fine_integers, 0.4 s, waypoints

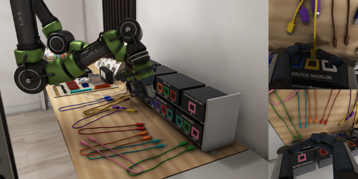R 416 -360 971, 20 24 -95, -5 97 24, 0, tips 0 -7 129, 12 3 130, -12 3 130. L 530 -13 831, 9 -6 -99, 3 100 -6, 9, tips 0 15 128, 12 -12 130, -12 -12 130. Base. Camera 47 -1055 1305, 40 85 -36, 91 -43 0
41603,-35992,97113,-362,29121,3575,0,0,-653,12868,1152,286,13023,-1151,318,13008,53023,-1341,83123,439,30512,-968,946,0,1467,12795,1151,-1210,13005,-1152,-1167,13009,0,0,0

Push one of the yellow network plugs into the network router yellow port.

41611,-35992,97103,-364,29121,3566,0,0,-648,12877,1152,255,13002,-1151,277,13054,54058,-1428,83145,596,30716,-760,0,0,662,12429,1152,-420,12601,-1151,-419,12602,1,-17,-3
